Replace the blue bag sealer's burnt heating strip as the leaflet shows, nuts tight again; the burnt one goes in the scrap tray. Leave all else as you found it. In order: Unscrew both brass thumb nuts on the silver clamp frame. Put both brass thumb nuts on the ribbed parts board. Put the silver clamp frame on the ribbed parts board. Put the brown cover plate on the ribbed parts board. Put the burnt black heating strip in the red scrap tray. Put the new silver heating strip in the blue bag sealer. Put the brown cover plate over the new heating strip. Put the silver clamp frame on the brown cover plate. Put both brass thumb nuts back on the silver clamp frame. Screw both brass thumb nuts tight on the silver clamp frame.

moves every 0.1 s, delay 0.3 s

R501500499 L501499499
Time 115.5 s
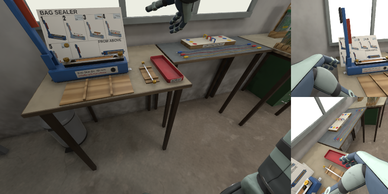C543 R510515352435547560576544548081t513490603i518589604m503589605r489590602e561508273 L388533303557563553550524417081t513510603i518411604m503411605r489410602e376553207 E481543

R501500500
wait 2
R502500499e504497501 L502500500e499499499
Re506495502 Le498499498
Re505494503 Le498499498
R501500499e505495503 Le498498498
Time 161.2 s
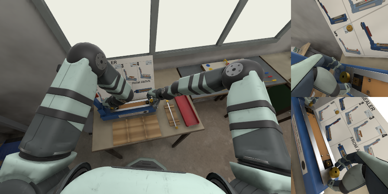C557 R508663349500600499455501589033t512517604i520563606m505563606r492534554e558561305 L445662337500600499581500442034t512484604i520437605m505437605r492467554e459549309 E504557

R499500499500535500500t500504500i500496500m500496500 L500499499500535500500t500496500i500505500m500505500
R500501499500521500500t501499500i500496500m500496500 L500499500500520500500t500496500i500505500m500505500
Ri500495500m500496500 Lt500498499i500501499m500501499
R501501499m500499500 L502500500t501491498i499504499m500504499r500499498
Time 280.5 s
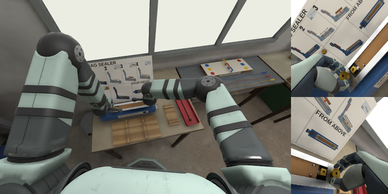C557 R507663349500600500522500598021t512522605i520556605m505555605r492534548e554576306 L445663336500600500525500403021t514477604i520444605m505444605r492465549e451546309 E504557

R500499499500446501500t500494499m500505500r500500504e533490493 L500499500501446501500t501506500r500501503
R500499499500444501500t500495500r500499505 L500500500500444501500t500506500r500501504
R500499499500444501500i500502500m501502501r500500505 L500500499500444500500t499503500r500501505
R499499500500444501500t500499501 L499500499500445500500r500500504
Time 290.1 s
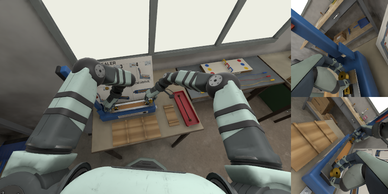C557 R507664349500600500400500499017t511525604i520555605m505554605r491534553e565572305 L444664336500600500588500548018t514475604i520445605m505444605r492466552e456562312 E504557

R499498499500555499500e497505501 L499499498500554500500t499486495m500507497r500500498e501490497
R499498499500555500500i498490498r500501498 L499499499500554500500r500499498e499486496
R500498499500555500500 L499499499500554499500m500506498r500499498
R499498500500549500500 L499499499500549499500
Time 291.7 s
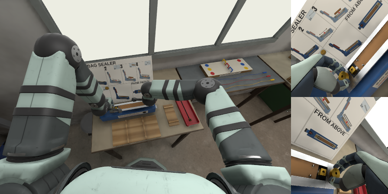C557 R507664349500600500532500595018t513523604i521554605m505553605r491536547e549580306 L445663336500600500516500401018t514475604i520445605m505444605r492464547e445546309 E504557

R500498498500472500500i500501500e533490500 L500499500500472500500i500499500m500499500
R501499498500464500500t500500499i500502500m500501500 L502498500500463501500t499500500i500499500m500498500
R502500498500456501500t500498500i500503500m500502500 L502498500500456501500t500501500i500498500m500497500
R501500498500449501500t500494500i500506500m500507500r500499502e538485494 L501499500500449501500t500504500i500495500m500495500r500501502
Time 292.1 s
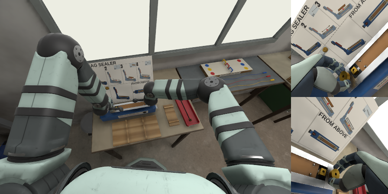C557 R507664349501600500512500599021t513521605i520555605m505555606r491536547e556578306 L445663336501600500536499407022t514478604i520444605m505443605r492464547e451547309 E504557

R500499498500445501500i500506500m500507499r500499504e529491494 L500500500500445501500t500505500i500495500r500501504
R500499499500445501500t500497500m500505500r500499504 L500500499500445501500t499504500r500501504
R500499500500445501500r500499505e502500500 L500500499501446500500r500501505
R500499499500445501500r500499504 L499501499501445500500r500501505
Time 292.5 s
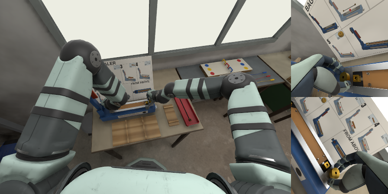C557 R507664349501600500442501581031t513517604i520560605m505560605r491535549e570572304 L444663337500600500590500456029t514481604i520440605m505439605r492465549e457552310 E504557

R499500498500445500500 L499500498500445500500
R499499499500445500500t500502500i500498500m501498500r500500502 L499500498499446500500t500498500i500501500m500501500
R500500498500447500500t500505500i500495500m501495500 L499500498500449500500t500495500i500505500m500505500
R500500498500451500500t500509500i500494500m500494500 L499500498500452500500t500492500i500508500m500508500
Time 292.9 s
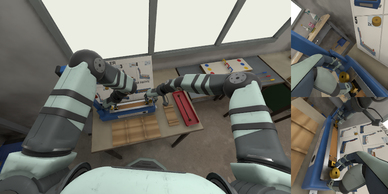C557 R507664349500600500401500512034t513516604i520562605m505562606r491534554e565571305 L444663336500600501593500537033t513483604i520438605m505438605r492466555e455561312 E504557

R500499497500465500500t500504500i500494500m500494500 L500499498500466500500t500496500i500505500m500505500
R500499497499485500500t500504500i500499500m500494500 L500500498500485500500t500496500m500499500
Rt499503500m500495500 Lt500497500i500499500m500499500
Rt500504499i499497499m500498499 L502500497
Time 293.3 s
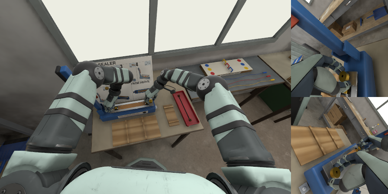C557 R507664349500600501417500445022t513523604i520557606m505557606r491534555e548579305 L445663336500600500548500588021t513477604i520444605m505443606r492466555e452571313 E504557

R502500498500513500500t501510497i499493498m500496497r500500498 L501500497500513500500t500499499i500502499m500502499
R501500497500533500500t502516495i499490498m500492496 L500500498500532500500t500495499i499506499m500505499r500500499
R501499497500545500500r500500497 L501499498500546500500t500494498i499505499r500500497
R501498497500551500500m499492497e546488495 L501498497500551500500t500492498m500504499
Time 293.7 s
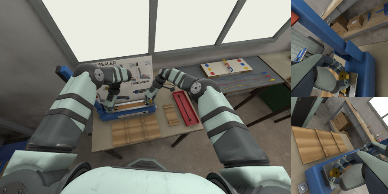C557 R507664349500600500414500449019t513524604i520556605m505555605r491534555e549579306 L445663336500600500552500585021t513476605i520443605m505442605r492466555e452570313 E504557

R500498498500554500500t503516495r500500498 L501498498500553500500t499491497i500504499m500505498
R500498498500555500500r500500498 L500498498500555500500t498489497i500505499r500500498
R500498499500555500500 L500498498500555500500t498488496i499506498m500506498r500500498
R500499499500555500500t503515495i498491497r500500498e503506499 L499498499500554500500t498486496i499507498r500500498
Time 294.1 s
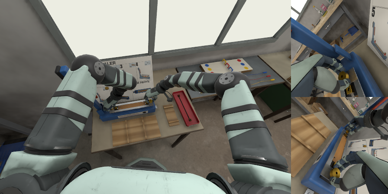C557 R507664349500600500402500521017t512525604i520555606m505554605r491534552e568572304 L444663336500600500596500527018t515475604i520445605m505444605r492466552e456560311 E504557

R499499499500556499500 L499498499500555499500t498486495m499507497r500500498
R499499499500555499500r500501498e474512507 L499498498500555499500r500500498
R499499500500551499500 L498498499500552500500r500499498
R500499500500545500500 L498498499500545500500
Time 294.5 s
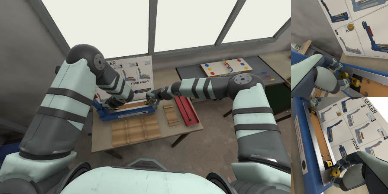C557 R507664349500600499451501587017t513525604i520555606m505554605r491534550e570573304 L445664336500600500584500446017t514475604i520446605m505444605r492466550e458552309 E504557

R500499500501541499500r500501498 L499499499500540500500
R500498500500531499500t501509498i499495499m500497499r500500499 L499498499501531500500t499492498i499504499m500504499
R500497500500516499500t500501500i500500501m500501500r500500501 L498497500501515500500t500499500i500501500m500501500
R500497499500498500500t501500500i500501500e503501500 L499497500500497500500t500501500i500499500m500499500
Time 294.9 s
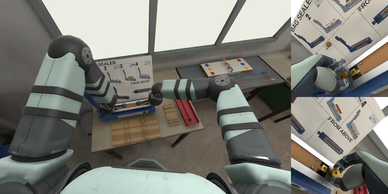C557 R507664349500600500519500598017t513524604i520554605m505553605r491535548e554579306 L445663336500600499529499404017t514474604i520446605m505444605r492465548e449546309 E504557

R501498499500478500500t501500500i500501500m500501500e526493500 L500498500500478500500
R502499499500466500500i500502500m500501500 L501498500500466500500t499500500i500499500m500498500
R501499498500459500500t500500499i500502500 L501498500501459501500t499500500i500499500m500498500e529510500
R501500498500451500500t499497500i500505500m500504500 L500499500501452501500t500503500i500495500m500495500
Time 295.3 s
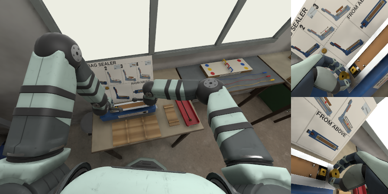C557 R507664349500600500518500598021t513522605i520555606m505555605r491535549e555580306 L445663336500600499531499405021t515477604i520444605m505443605r492465548e449547309 E504557

R500500499500446501500t499494500i500505500m500506500r500499503 L500499500501446501500t499506500i500494500r500501504
R500499499500444501500t499495500i500504500r500499504e521493495 L500500500500444500500r500501505
R500499500501444501500m501503500r500499505 L500500499500445500500r500501505
R499499500501444501500 L499500499500446500500r500500504
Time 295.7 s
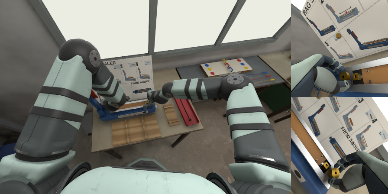C557 R507663349501600499450501587027t513519604i520560606m505559605r491535550e570573304 L444663336500600500585500448028t514480604i520440605m505439605r492466549e457551309 E504557

R499499499500444501500r500500502 L499500499500446500500
R500499499500445500500r500500501 L499500498500446500500
R500500498500448500500t500504500i500495500m500497500r500500501 L499500498500448500500t499496500i500504500m501503500
R500500498500450500500t500507500i500494499m500493500 L499500498500450500500t499492500i500507500m501506500
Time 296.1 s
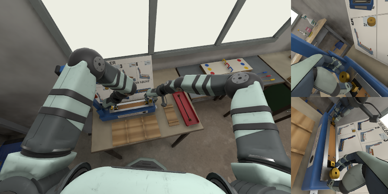C557 R507663349500600500402500519033t513517604i520562606m505562605r491534554e567571304 L444662336500600501596500529033t513484604i520438605m505438605r492467555e456559312 E504557

R500500498500458500500t500510500i500494499m500495500 L499500498500458500500t500490500i500505500m500509500
R500499497499476500500t500504500i500496500m500495500 L500500498500477500500t500496500i499505500m500505500e499511501
R501499497t500503500i499500500m500501500 Lt500496500i499505500m500499500
Rt500503499i500499499m500498499 L502499498500500500500t500497499i499502500m500502499
